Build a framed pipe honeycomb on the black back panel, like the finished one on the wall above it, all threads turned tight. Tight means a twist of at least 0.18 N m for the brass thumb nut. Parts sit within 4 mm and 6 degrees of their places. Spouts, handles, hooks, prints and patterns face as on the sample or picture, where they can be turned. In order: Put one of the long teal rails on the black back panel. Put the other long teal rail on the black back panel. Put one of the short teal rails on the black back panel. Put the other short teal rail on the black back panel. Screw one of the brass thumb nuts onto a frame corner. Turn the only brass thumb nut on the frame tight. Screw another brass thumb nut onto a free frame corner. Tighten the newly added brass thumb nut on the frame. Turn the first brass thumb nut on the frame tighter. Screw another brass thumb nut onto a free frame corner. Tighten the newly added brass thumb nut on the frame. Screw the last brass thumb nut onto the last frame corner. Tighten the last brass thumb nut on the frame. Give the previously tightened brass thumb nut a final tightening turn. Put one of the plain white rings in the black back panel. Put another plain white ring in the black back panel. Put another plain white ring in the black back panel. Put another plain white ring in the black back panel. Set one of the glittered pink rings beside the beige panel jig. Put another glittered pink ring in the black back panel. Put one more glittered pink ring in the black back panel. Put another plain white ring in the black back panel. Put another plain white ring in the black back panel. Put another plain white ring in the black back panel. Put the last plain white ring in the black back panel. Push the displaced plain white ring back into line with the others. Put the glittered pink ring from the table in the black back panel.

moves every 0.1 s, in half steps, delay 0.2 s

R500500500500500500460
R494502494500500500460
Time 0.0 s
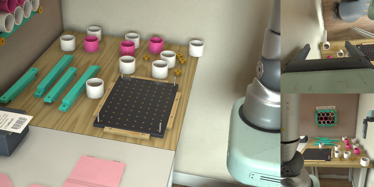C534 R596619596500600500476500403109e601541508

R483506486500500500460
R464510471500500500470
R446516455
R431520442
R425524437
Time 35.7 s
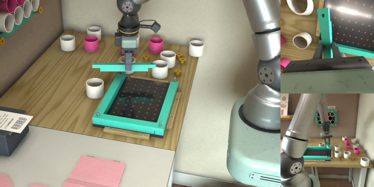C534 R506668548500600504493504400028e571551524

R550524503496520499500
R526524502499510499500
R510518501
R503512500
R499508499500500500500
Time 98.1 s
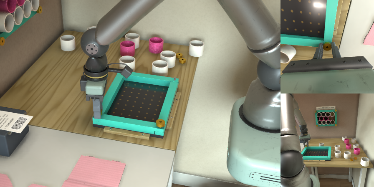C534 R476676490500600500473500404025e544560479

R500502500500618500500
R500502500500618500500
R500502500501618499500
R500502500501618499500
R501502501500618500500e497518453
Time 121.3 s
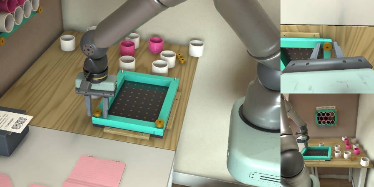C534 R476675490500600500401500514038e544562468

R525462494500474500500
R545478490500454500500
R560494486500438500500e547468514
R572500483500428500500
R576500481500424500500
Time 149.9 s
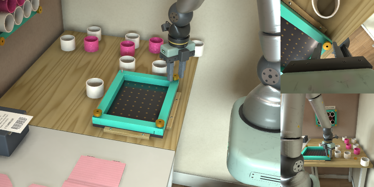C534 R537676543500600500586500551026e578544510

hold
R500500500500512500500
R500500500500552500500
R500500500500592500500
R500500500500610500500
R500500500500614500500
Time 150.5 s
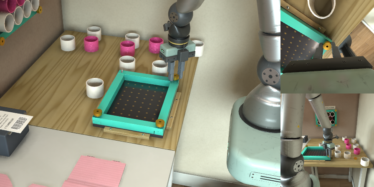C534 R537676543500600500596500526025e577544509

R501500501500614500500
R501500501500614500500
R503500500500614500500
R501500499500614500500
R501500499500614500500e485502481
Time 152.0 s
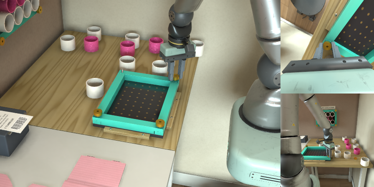C534 R538677544499600500402500482025e567546497

R499500499499614499500
R499500499500614500500
R499500499500614500500
R499500499499614499500
R497500500500612500500
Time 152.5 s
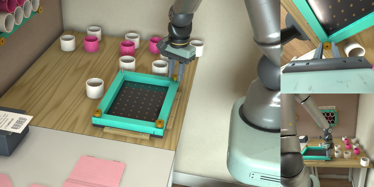C534 R538677543500600500447500585025e560549489

R497500500500612500500
R497500500500614500500
R500500500500614500500
R500500500500602500500e454538459
R500500500500560500500
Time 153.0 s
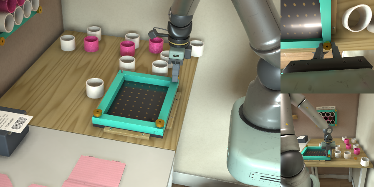C534 R538677543500600500550500587025e549556478

R500500500500520500500
hold
hold
R500500500500500500510
hold
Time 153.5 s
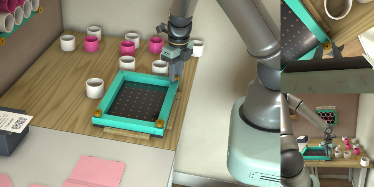C534 R538677543500600500571500571025e545559474

hold
hold
R500500500500488500500
R500500500500448500500
R500500500500408500500
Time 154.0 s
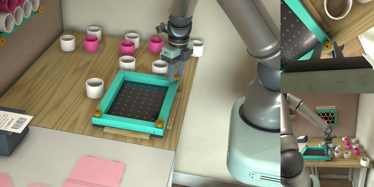C534 R537677543500600500568500573035e546559475

R501500501500390500500
R500500500500386500500
R500500500500386500500
R500500500499386499500
R500500500499388499500
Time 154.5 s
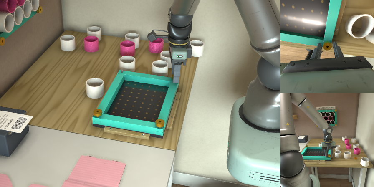C534 R538677543500600501477499597035e557551486

R500500500500388500500
R501500501499386501500
R500500500499386501500
R500498500500388500500
R501498499500388500500
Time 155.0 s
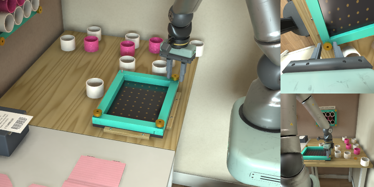C534 R537677543500600500403500525035e565547495

R500500500500386500500
R500502500500386500500
R500500500500386500500
R500500500500388500500
R500500500500388500500
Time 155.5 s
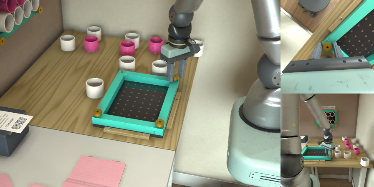C534 R538677543499600500440500420035e571545501

R500500500499388499500
R500500500500386500500e506500508
R500500500500386500500
R500500500500386500500
R499500501500386500500
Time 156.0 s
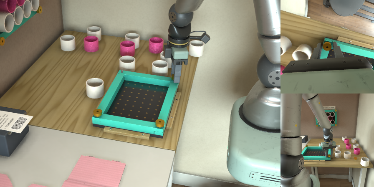C534 R538677543500600500542500409035e574545504

R500500500500388500500
R501500499500388500500
R500500500500386500500
R500500500500386500500
R500500500500386500500
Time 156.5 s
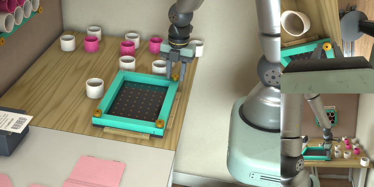C534 R537677543500600500600500494035e576544508

R500500500499398501500
R500500500500440500500
R500500500500480500500
hold
hold
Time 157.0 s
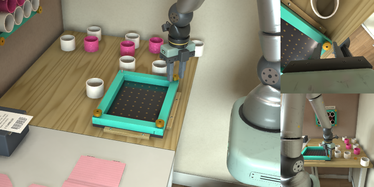C534 R537677543500600500586500551035e578544510

R500500500500502500483
hold
hold
hold
R500500500500510500500
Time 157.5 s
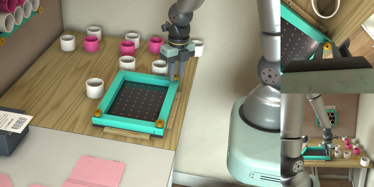C534 R537677543500600500586500551025e578544510

R500500500500552500500
R500500500500594500500
R500500500500610500500
R500500500500612500500
R501500501500614500500
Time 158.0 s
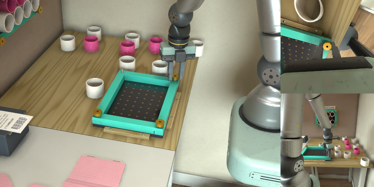C534 R537677543500600500599500484025e577544509

R501500501500614500500
R500500500500614500500e485502483
R500500500500612500500
R500500500500612500500
R501500499500614500500
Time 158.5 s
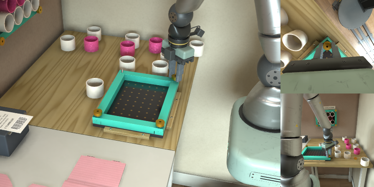C534 R537677543500600500543500410025e574545505

R501500499500614500500
R501500499500612500500
R500500500500614500500
R501500499500614500500
R501500499500612500500e480506478
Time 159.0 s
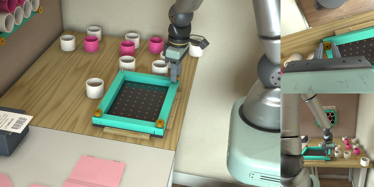C534 R537677543500600500432500427025e571545501

R501500499500612500500
R500500497500614500500
R499500499500614500500
R499500499500614500500
R500500500500612500500
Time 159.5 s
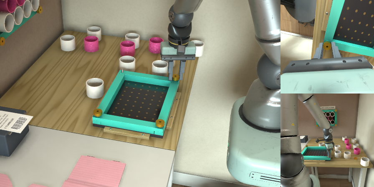C534 R538677543500600500403500525025e566547495

R500500500500612500500
R500500500500614500500
R500500500500614500500
R500500500500614500500e456524459
R500500500500612500500
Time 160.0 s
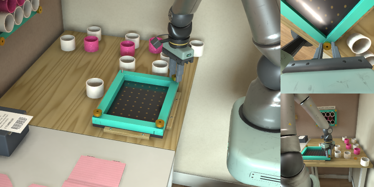C534 R538677543500600500465500594025e558550487

R499500501500612500500
R499500501500612500500
R500500500500602500500
R500500500500560500500
R500500500500520500500
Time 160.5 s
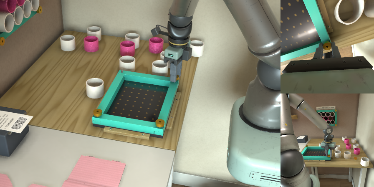C534 R538677543500600500563500577025e546558476

hold
hold
R500500500500500500512
hold
hold
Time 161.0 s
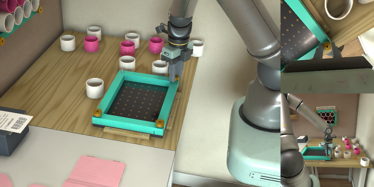C534 R537677543500600500570500571037e545559475

hold
R500498500500498500500
R500484500
R500470503500494500500
R502466510500480500500
R503470520500464500500
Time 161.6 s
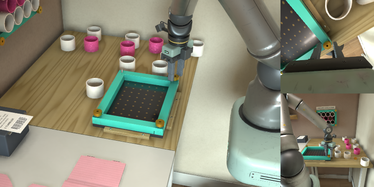C534 R537674543500600500569500573037e547558474

R506482531500444500500
R507496539500426500500
R507500545500418500500
R507500545500416500500
R507500545500416500500
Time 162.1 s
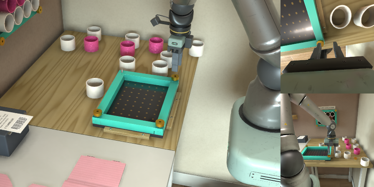C534 R539670552500600500519500598037e554552485

R507500545500416500500
R507500545500414500500
R507500545500414500500
R505500544500416500500
R507500545500416500500
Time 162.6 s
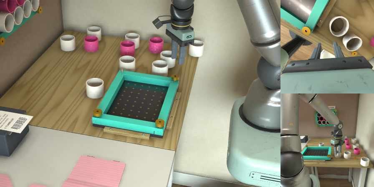C534 R541670566500600500435500576037e558550500

R508500544500416500500
R508500544500414500500
R507500545500414500500
R507500545500416500500
R507500545500416500500
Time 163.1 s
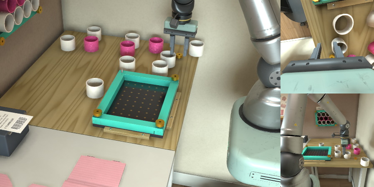C534 R543670577500600500401500514037e561551511

R505500544500414500500e507510537
R507500545500414500500e508510535
R508500544500416500500e511510538
R508500544499416501500e514508538
R505502544500418500500
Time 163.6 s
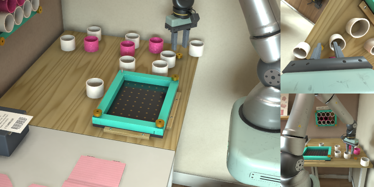C534 R545670589500600500421500438037e563553522

R505508538500428500500
R504518531500440500500
R503536523501458501500
R503548514501474501500
R502542504500488500500
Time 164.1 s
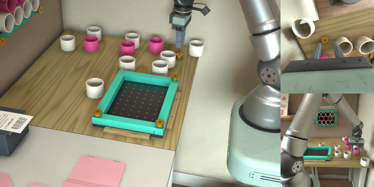C534 R546675599500600500474500404037e565557532

R500526500
hold
R500502500500500500500
hold
hold
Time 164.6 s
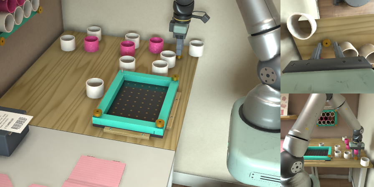C534 R546680599500600500477500403037e564560535

R503506503
R504514504500502500500
R502520504
R500520500
R500516500
R500512500
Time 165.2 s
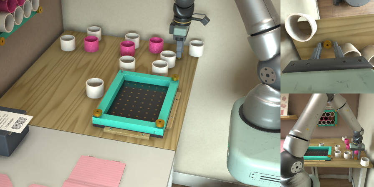C534 R547684600500600500476500403037e563562538

hold
R499502499
R499500499500500500463
hold
hold
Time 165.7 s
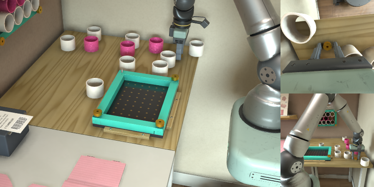C534 R547686600500600500476500403031e563562538

hold
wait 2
R500486500
R500468500
R500446500
R496432496500496500500
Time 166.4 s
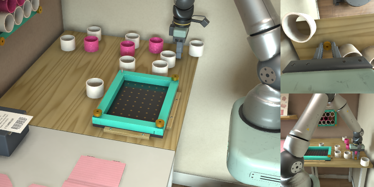C534 R546682600500600500476500403025e563561537

R480440484500486500500
R461460468500474500500
R439482451500460500500
R426494438500450500500
R418500433500444500500
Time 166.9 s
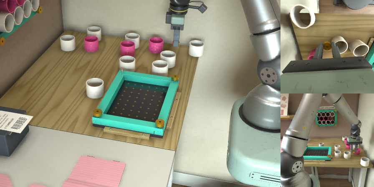C534 R536670591500600500500500400025e566555528

R418500433500444500500
R419500431500444500500
R418500433499444501500
R418500433499446501500
R419500434500446500500e471508481
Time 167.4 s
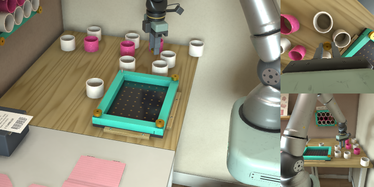C534 R514670573500600500551500414025e562554522

R421500436500446500500
R426502438500450500500
R441506449499460501500
R452510460499468501500
R471514478500480500500
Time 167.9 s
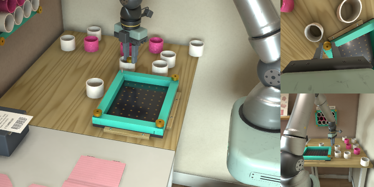C534 R496670558500600500582500443025e555556518

R486514489500490500500
R496508496
R500502500
hold
hold
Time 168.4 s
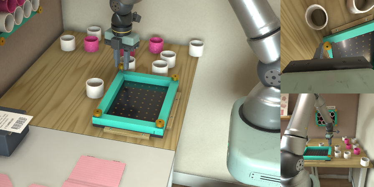C534 R491673554500600500587500451025e552558518

R501502501
R500504503
R500508503
R501508501
R500508500
R500508500
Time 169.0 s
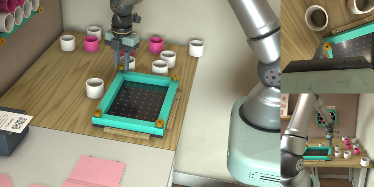C534 R492674555500600500587500451025e552559519

R500508500
R500506500
R500504500
R500500500
hold
hold
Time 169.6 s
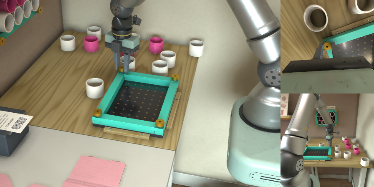C534 R492676555500600500587500451025e551559519

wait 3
R500500500500500500504
hold
R500500500500518500500
R500500500500560500500
R500500500500594500500
R500500500500608500500
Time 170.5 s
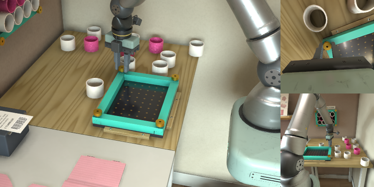C534 R492676555500600500576500435025e550559518

R500500500500610500500
R500500500500610500500
R500500500500610500500
R500500500500610500500
R500500500500610500500
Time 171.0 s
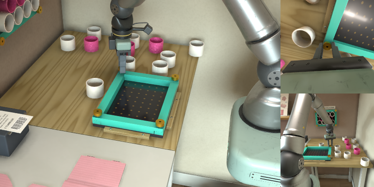C534 R492676555500600500493500400025e546560510

R500500500501610499500e476510464
R500500500501610499500
R500500500501610499500
R500500500501608499500
R500500500501610499500
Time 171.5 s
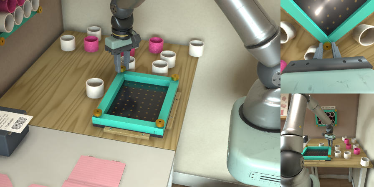C534 R492676555500600500410500456025e540562502

R500498500501610499500
R500498500501610499500e475520462
R500498500501610499500
R500498500501610499500
R501498501501610499500
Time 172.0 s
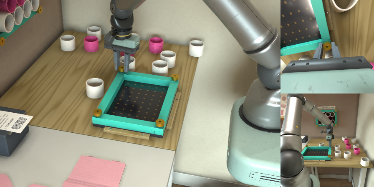C534 R491676555500600500417500556025e535567493

R501498501501610499500
R501498501501610499500e475530465
R500498500501610499500
R500498500500592500500
R500498500500550500500
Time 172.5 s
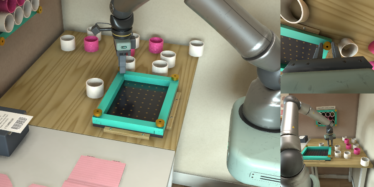C534 R491676555500600500517500599025e528574484

hold
hold
R500498500500500500510
hold
hold
